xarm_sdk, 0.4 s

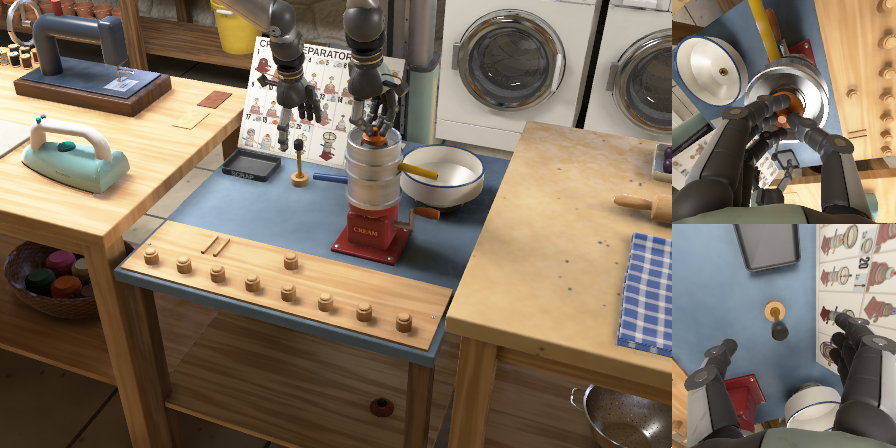R 267 -122 145, -14 1 -99, -99 9 14, 112, tips 0 -66 145, 23 65 147, 0 64 147, -23 64 147. L 441 132 287, -13 6 -99, 88 -45 -14, 9, tips 0 12 144, 23 -2 145, 0 -15 147, -23 -1 145. Base. Camera 1735 573 1010, -76 -31 -58, -37 93 -1
right.set_servo_cartesian([267.3, -121.9, 145.3, 171.9, -0.2, -94.9])
right.set_gripper_position(756)
right.move_thumb(0.0, -65.9, 144.9)
right.move_index(23.0, 64.6, 147.1)
right.move_middle(0.0, 64.0, 146.7)
right.move_ring(-23.0, 64.1, 146.9)
left.set_servo_cartesian([441.0, 132.3, 286.7, -172.0, 0.2, 63.2])
left.set_gripper_position(64)
left.move_thumb(0.0, 12.5, 144.3)
left.move_index(23.0, -2.2, 144.9)
left.move_middle(0.0, -14.7, 147.1)
left.move_ring(-23.0, -1.3, 145.0)
base.move(0.0, 0.0, 0.0)

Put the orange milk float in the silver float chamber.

right.set_servo_cartesian([267.4, -121.8, 145.4, 171.9, -0.2, -94.9])
right.set_gripper_position(575)
right.move_thumb(0.0, -54.4, 145.0)
right.move_index(23.0, 47.3, 147.0)
right.move_middle(0.0, 46.9, 146.6)
right.move_ring(-23.0, 47.0, 146.8)
left.set_servo_cartesian([441.6, 132.6, 270.7, -171.5, 0.0, 63.3])
left.set_gripper_position(0)
left.move_thumb(0.0, 7.8, 142.7)
left.move_index(23.0, -1.2, 144.9)
left.move_middle(0.0, -4.7, 143.1)
left.move_ring(-23.0, -1.9, 144.9)
base.move(0.1, 0.1, 0.0)
